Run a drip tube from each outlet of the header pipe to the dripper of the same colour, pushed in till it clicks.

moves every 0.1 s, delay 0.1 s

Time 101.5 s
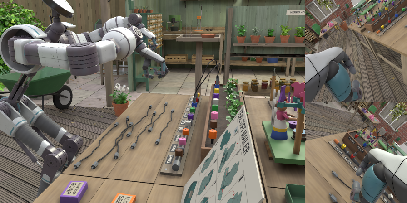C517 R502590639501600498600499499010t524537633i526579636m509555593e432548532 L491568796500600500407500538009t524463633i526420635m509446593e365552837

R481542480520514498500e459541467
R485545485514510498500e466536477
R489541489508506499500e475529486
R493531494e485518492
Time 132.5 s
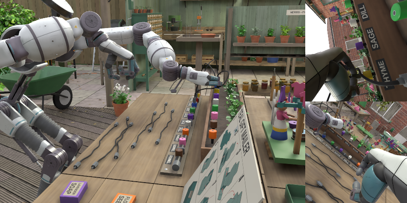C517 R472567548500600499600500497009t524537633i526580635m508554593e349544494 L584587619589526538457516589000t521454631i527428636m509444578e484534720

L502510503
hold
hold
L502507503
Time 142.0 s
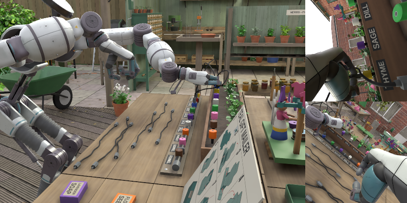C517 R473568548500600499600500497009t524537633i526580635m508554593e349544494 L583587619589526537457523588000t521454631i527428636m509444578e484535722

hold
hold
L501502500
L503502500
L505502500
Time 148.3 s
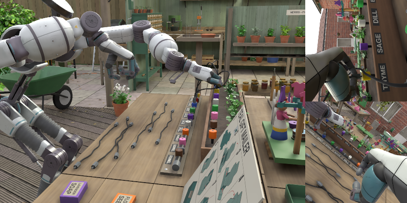C517 R472568548500600499600500497009t524537633i526580635m508554593e350544494 L584589620578553533452517586000t520454631i527428636m509444578e484530724

L501506500t507476487i505526482m500500501
L500504500t506487494i503515491m500501506
L500502500t504501501i500500498m500499509
L500501500501500500500t504507502i498495499m500501511
L500498500505500497500t503507502i496495499m500501509
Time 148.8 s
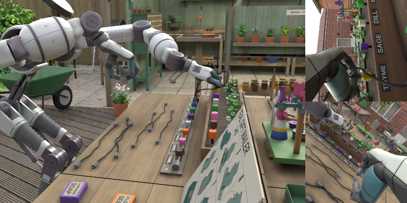C517 R473568548500600499600500497009t524537633i526580635m508554593e350544494 L584589620578553533452517586000t522456632i529426636m509444586e484530724

L500494499509500493500t502506502i498495500
L499493498510500491500t500502501i499498500e499491488
L499493499510500491500
L499493500511500492500i500501500
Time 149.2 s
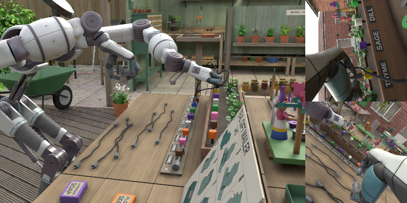C517 R473568548500600499600500497009t524537633i526580635m508554593e350544494 L584586620582543538453512587008t525462634i526421635m509446593e483528721

L499494499511500492500t500499499
L499496499511500492500
L499498499510500492500t500499500
L500499499506500495500
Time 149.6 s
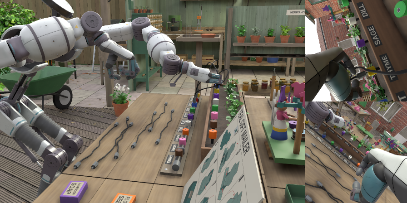C517 R473568548500600499600500497009t524537633i526580635m508554593e350544494 L583583620586527544454503589007t524461633i526422635m509446593e483526717

L500500499
hold
Lt499499500i500501500
Lt500496500i501505500
Lt500496500
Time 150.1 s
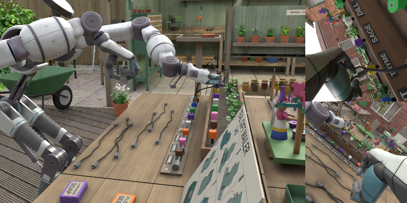C517 R473568548500600499600500497009t524537633i526580635m508554593e350544494 L583583620587521545454500589006t524461633i526422635m509446593e483525715

Lt500496500i500505500
Lt500497500i500505500
Lt500497500
Lt500497500i501505500
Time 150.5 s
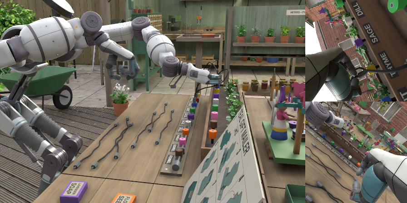C517 R473568548500600499600500497009t524537633i526580635m508554593e350544494 L583583619587521545454500589000t524456634i527429635m509446593e483525715

Lt500496500i501505500
Lt500496500i501505500
Lt500495499i500501499
Lt501494496i501506496m500500499
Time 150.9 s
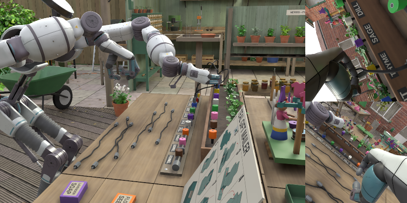C517 R473568548500600499600500497009t524537633i526580635m508554593e350544494 L583583619587521545454500589000t524454635i528432636m509446593e483525715

Lt502483490i503517490m500500497
Lt504474482i505526482m500501496
Lt505472481i506526480m500500496
Li505525481m500500496
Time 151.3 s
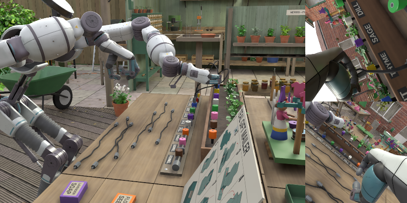C517 R473568548500600499600500497009t524537633i526580635m508554593e350544494 L584582620587521545454500589000t525450633i528436634m509446590e483525715

L500503500m500500496e500500498
L501506501t505473482m500500496e500500497
L501509501t505476484i505523484m500500496
L502512501t505473482i505525482m500500496
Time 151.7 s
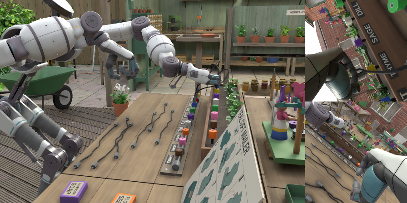C517 R472567548500600499600500497009t524537633i526580635m508554593e349544494 L584583620587520545454500589000t524449632i528436634m509446584e483525715

L502515501m500500496
L503517502m500499497
L502518502m500499498
L502519502m500498498
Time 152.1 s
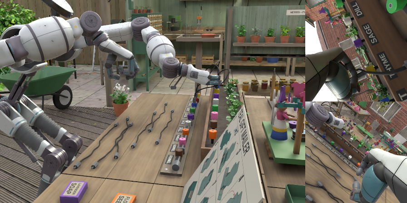C517 R472567548500600499600500497009t524537633i526580635m508554593e349544494 L584584620587520545454501589000t524449632i528436634m509446580e483526715

Lm500499499
Li506525481
hold
hold
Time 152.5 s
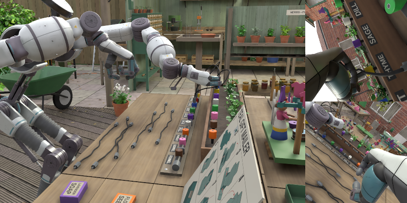C517 R472567548500600499600500497009t524537633i526580635m508554593e349544494 L584585619587521545454501589000t524449632i528436634m509444579e483527715

R498501494 L501507501t505476484i505522484m500500501
R492501487 L500500500t502490493i502508493m500501506
R483501476 L500499500t501507499i499491500m500499509
R474500467 L499500500t500513501i498485502m500501511
